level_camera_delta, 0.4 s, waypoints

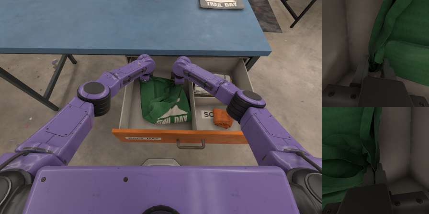R 102 713 543, 0 95 30, 1 -30 95, 7. L -102 716 571, -13 94 33, -6 32 -94, 29. Base. Head 0 63. Camera 1345, 0 89 45, 100 0 0

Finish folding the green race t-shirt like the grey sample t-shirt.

R500502500500500500499 L503472501501500500506 B500500500
